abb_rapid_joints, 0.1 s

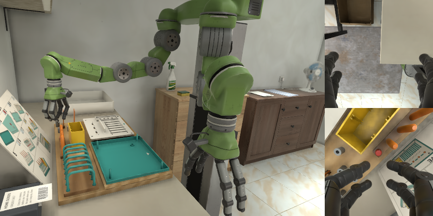R joints -3 32 36 37 132 132 89, 645 -169 915, 0 0 -100, 71 71 0, 26, tips 18 -21 147, 18 21 147, -18 21 147, -18 -21 147. L joints 55 -7 83 38 63 -151 98, 339 561 963, 0 0 -100, 0 -100 0, 126, tips 18 74 147, 18 -74 147, -18 -74 147, -18 74 147. Torso joints 712. Base. Camera 653 882 1274, -45 -85 -28, -89 45 7
T_ROB_R: MoveAbsJ [-2.6,32.3,35.7,36.6,132.0,132.0,89.3], vmax, fine, tool0;
T_ROB_R: g_MoveTo 25.7;
T_ROB_R: Set_thumb [18.4,-21.2,146.7];
T_ROB_R: Set_index [18.4,20.6,146.6];
T_ROB_R: Set_middle [-18.4,20.6,146.6];
T_ROB_R: Set_ring [-18.4,-20.8,146.7];
T_ROB_L: MoveAbsJ [54.7,-7.4,83.3,38.2,62.8,-151.1,98.1], vmax, fine, tool0;
T_ROB_L: g_MoveTo 126.1;
T_ROB_L: Set_thumb [18.4,74.0,146.6];
T_ROB_L: Set_index [18.4,-74.1,146.5];
T_ROB_L: Set_middle [-18.4,-74.1,146.5];
T_ROB_L: Set_ring [-18.4,74.1,146.5];
Set_torso [711.6];
Set_base [0.0,0.0,0.0];

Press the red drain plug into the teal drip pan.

T_ROB_R: MoveAbsJ [-2.7,32.5,29.1,38.6,136.5,124.2,94.3], vmax, fine, tool0;
T_ROB_R: g_MoveTo 26.1;
T_ROB_R: Set_thumb [18.4,-21.3,146.7];
T_ROB_R: Set_index [18.4,20.9,146.7];
T_ROB_R: Set_middle [-18.4,20.9,146.7];
T_ROB_R: Set_ring [-18.4,-21.3,147.1];
T_ROB_L: MoveAbsJ [54.7,-7.4,83.2,38.2,62.8,-151.1,98.0], vmax, fine, tool0;
